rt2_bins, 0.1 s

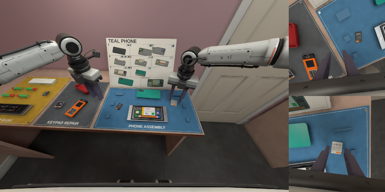R 514 -181 38, 0 0 -100, -33 -95 0, 45. L 492 251 89, 0 0 -100, -38 -93 0, 36. Base. Head 0 48. Camera 149 0 472, 67 0 -74, 0 -100 0

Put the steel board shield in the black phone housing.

0 128 128 122 128 128 128 165 128 128 128 128 128 128 183 128 128 128 128 128
